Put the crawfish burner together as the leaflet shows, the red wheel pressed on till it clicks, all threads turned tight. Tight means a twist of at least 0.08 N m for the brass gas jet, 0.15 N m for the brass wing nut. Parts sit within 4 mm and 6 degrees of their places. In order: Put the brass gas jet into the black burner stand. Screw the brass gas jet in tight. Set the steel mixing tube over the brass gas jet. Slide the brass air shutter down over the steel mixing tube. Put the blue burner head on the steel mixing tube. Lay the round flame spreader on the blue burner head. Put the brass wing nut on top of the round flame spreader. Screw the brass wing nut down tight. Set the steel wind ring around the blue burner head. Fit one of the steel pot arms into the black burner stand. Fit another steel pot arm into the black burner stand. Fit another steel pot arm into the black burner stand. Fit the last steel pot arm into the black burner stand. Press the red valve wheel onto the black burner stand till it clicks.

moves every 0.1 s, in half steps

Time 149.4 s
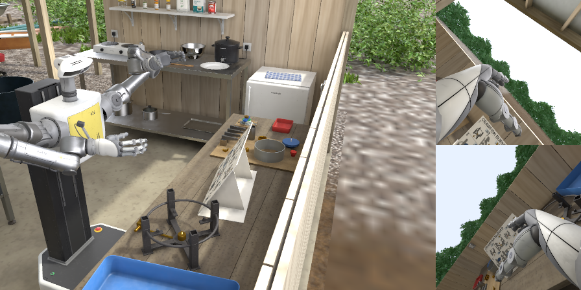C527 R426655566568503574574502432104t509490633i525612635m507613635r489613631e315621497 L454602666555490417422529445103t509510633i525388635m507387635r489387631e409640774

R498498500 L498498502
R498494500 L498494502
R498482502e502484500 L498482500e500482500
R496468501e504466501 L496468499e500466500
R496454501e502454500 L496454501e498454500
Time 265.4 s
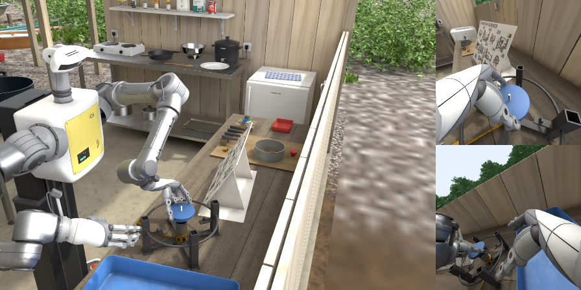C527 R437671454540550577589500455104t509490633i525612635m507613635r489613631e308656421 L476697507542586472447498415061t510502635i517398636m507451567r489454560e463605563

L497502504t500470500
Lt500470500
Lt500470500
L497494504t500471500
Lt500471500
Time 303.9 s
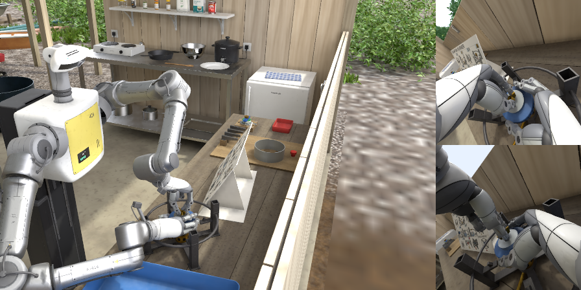C527 R473704507511539591599500488085t512512635i525612635m508616635r489613631e367691423 L476697507500600500416500445006t517461634i526437635m507440634r489453560e465603566

hold
hold
Lt500494498i499503499m500501499
L499498504t500501500i500501500m500501500
Li500499500m500499500
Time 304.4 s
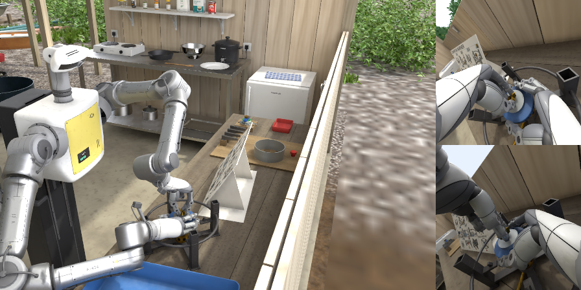C527 R473704507511539591599500488085t512512635i525612635m508616635r489613631e367691423 L476697507500600500417500445007t516462634i526437636m507440634r489453560e465603566

hold
Lt500500499i500498500m500498500
Lt500501500m500498500
Lt499504500i500495500m500494500
Lt499509500i500492500m500491501r500502505
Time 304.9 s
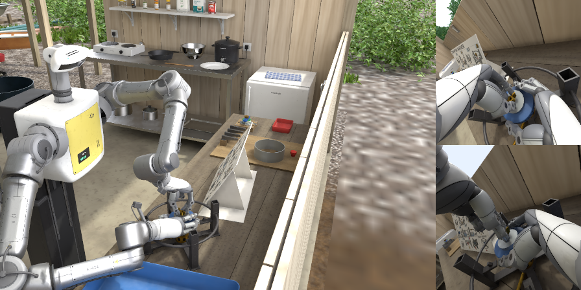C527 R473704507511539591599500488085t512512635i525612635m508616635r489613631e367691423 L476697507500600500417500444015t516465634i526433636m507435634r489453560e465603566

Lt498511500i500490500m500488501r501503507
Lt499508500r501503507
Lr500501506
Lt500501500r500500504
Lr500500503
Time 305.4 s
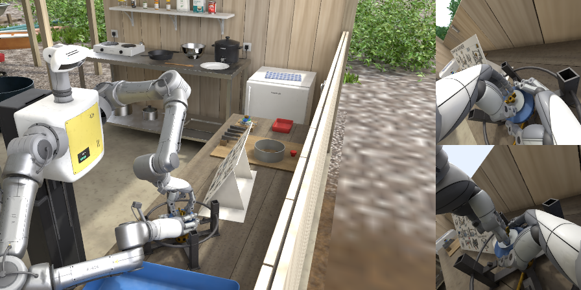C527 R473704507511539591599500488085t512512635i525612635m508616635r489613631e367691423 L476697507500600500417500444033t514474634i526425636m507424635r489456570e465603566

hold
L499498504
L501498504
L503498505500494500500
L501498506500484500500
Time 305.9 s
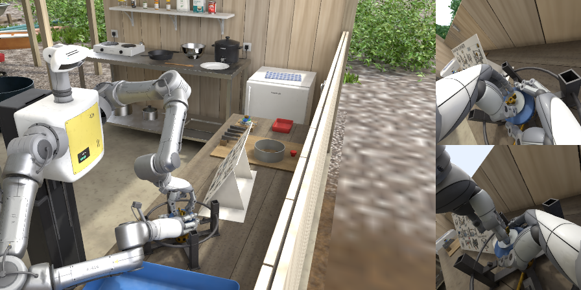C527 R473704507511539591599500488085t512512635i525612635m508616635r489613631e367691423 L477697507500600500419500442034t514474634i526424636m507424635r489457571e465603566

L498500512500474500500
L495500519500468500500
L496498526500466500500
L497496532500464500500
L502498537500464500500
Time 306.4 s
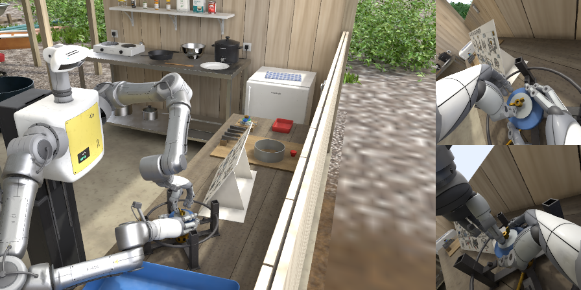C527 R473704507511539591599500488085t512512635i525612635m508616635r489613631e367691423 L476697513500600500440500420034t514475634i526424636m507424635r489457571e466606567

L510500534500464500500
L522500526500464500500
L531498511500464500500t500497500
L527498494500464500500t501496500
L518498477500462500500
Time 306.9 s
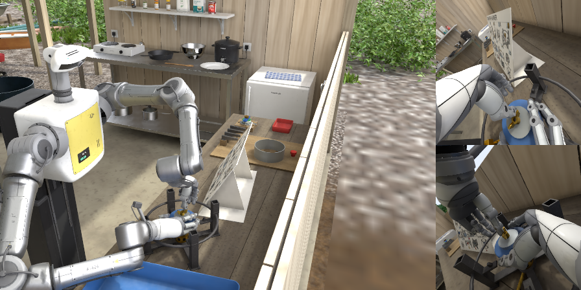C527 R473703506511539591599500487085t512513635i525612635m507617635r489613631e367691423 L483697515500600500470500405032t515473634i526424636m507424635r489457571e468610568

L501500468500462500500t500498500
L482500464500464500500
L466500474500464500500t500502500
L453500488500464500500t499504500
L450498506500466500500t499505500
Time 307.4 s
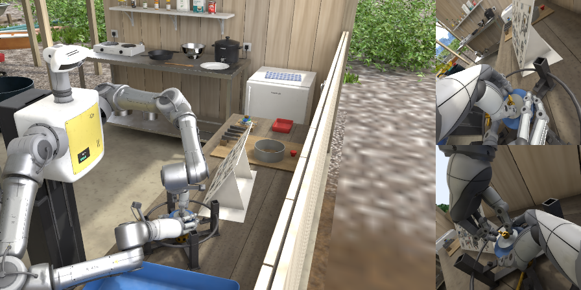C527 R473704507511539591599500488085t512513635i525612635m508616635r489613631e367691423 L476697509500600500504500400033t515473634i526424636m507424635r489457571e465618561

L455498525500470500500
L474498536500476500500t500501500
L495500542
L514500537
L530498527t501496500
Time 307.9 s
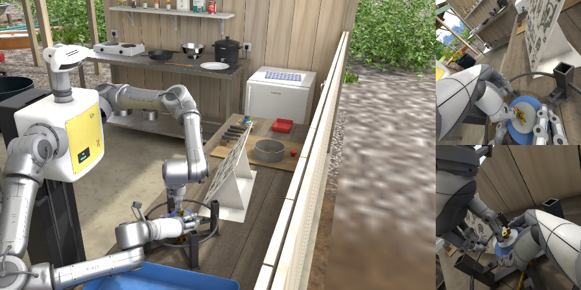C527 R473703507511539591599500488085t512513635i525612635m507617635r489613631e367691423 L474697517500600500517500401037t514478634i526424636m507424635r489457571e470617568

L537498508t501495500
L538498490
L527500474t500498500
L508500465
L488500465t500502500
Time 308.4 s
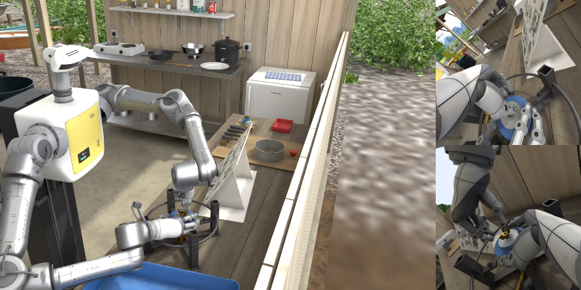C527 R473703506511539591599500487085t512513635i525612635m507617635r489613631e367691423 L480697512500600501517501401029t515470634i526424636m507424635r489457571e468620564

L472498473t499504500
L464498488498500500500t499505500
L456498507t499506501
L465496525
L478498537
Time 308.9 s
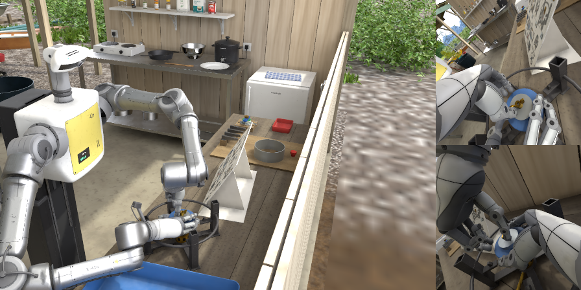C527 R473704507511539591599500488085t512513635i525612635m508616635r489613631e367691423 L472697512500600500517500401037t514478635i526424636m507424635r489457571e467619563

L497498540
L516498537t501496499
L530498525t501495499
L539500509t501495499
L536500490t501496500
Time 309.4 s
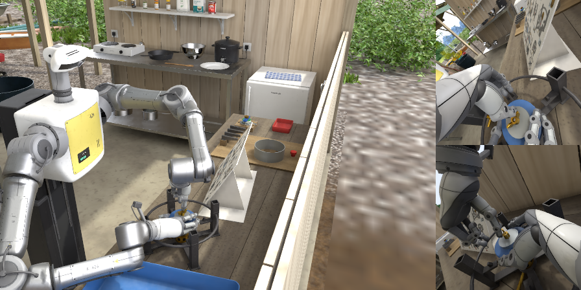C527 R473703507511539591599500487085t512514635i525612635m507617635r489613631e367691423 L477697517500600500517500401033t514474634i526424636m507424635r489457571e471618569

L525498472t500498500
L508498465
L488498465t500502500
L472498475t499504501
L461498489t499505501
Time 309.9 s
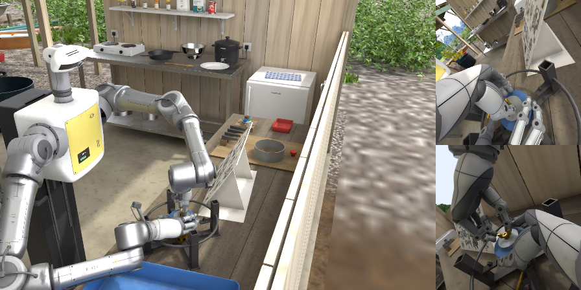C527 R473704506511539591599500487085t512513635i525612635m508616635r489613631e366691423 L477697509500600500517500402031t515472634i526424636m507424635r489457571e466621562

L456500507500496500500t499505501
L461500526500484500500t500503500e511494518
L474498536500474500500
L493498541500468500500
L510498534500464502500t501496500
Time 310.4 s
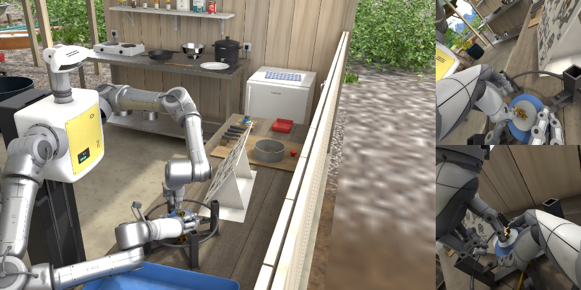C527 R473703507511539591599500488085t512514635i525612635m508617635r489613631e367691423 L471697515500600500536500407038t514479635i526424636m507424635r489457571e470619568

L525498522500462502500t501494499
L532498505500462500500t501495499
L529500485500462500500
L518500468500464500500
L501500460500464500500
